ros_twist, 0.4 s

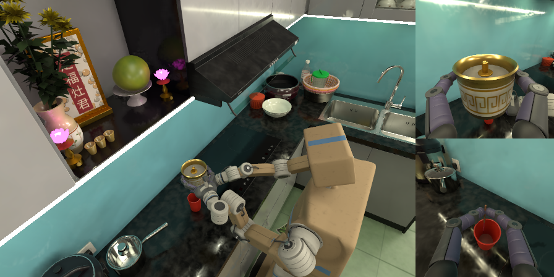R 619 118 170, 71 60 -38, 64 -77 0, 0, tips 0 -8 146, 0 8 147. L 521 182 418, 87 -49 -5, -49 -87 0, 101, tips 0 60 147, 0 -57 147. Camera -4 722 1219, 49 -60 -63, -82 -57 -8

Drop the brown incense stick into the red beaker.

right_twist: {linear: {x: 0.021, y: -0.001, z: -0.099}, angular: {x: 0.00, y: -0.01, z: 0.00}}
right_gripper: {position: 0.000}
right_thumb: {thumb_x: 0.000, thumb_y: 0.000, thumb_z: 0.000}
right_index: {index_x: 0.000, index_y: 0.000, index_z: 0.000}
left_twist: {linear: {x: 0.000, y: 0.000, z: 0.000}, angular: {x: 0.00, y: 0.00, z: 0.00}}
left_gripper: {position: 0.086}
left_thumb: {thumb_x: 0.000, thumb_y: 0.000, thumb_z: 0.000}
left_index: {index_x: 0.000, index_y: 0.000, index_z: 0.000}
